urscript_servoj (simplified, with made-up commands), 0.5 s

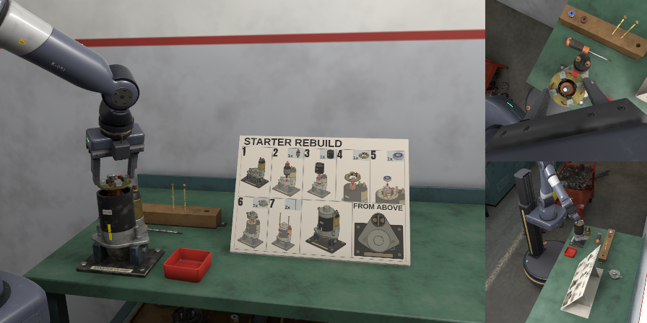R joints 24 14 109 29 57 84, 408 -54 218, 23 35 -91, 83 -55 0, 67. Torso joints 509. Camera -300 -674 495, 88 38 -27, 39 -92 -2
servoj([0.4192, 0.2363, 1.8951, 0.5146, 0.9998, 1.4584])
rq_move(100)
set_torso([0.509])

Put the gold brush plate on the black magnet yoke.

servoj([0.4194, 0.2706, 1.9201, 0.5344, 0.9483, 1.4229])
rq_move(121)
